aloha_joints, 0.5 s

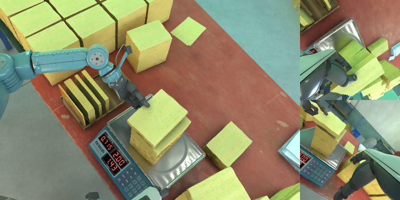R joints 116 24 -88 127 -106 96 -78, 405 -43 295, 0 0 -100, 100 0 0, 96, tips 15 -12 123, 21 106 124, 4 106 125. L joints 84 57 -72 85 123 -62 124, 583 202 279, 29 -96 -1, 1 -1 100, 4, tips 15 -35 124, 15 -62 125, 7 -45 63. Torso joints 299. Base. Camera 299 -66 1075, 34 31 -89, 82 -56 12
[1.460, 0.995, -1.251, 1.475, 2.154, -1.078, 2.168, 0.04, 0.015, -0.035, 0.124, 0.015, -0.062, 0.125, 0.007, -0.045, 0.063, 2.031, 0.415, -1.527, 2.220, -1.855, 1.676, -1.358, 1.00, 0.015, -0.012, 0.123, 0.021, 0.106, 0.124, 0.004, 0.106, 0.125, 0.299, 0.000, 0.000, 0.000]

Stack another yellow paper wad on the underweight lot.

[1.439, 0.993, -1.251, 1.473, 2.153, -1.064, 2.150, 0.07, 0.015, -0.032, 0.124, 0.015, -0.064, 0.125, 0.007, -0.045, 0.063, 2.031, 0.415, -1.527, 2.220, -1.855, 1.676, -1.357, 1.00, 0.015, -0.012, 0.123, 0.021, 0.106, 0.124, 0.004, 0.106, 0.125, 0.299, 0.000, 0.000, 0.000]
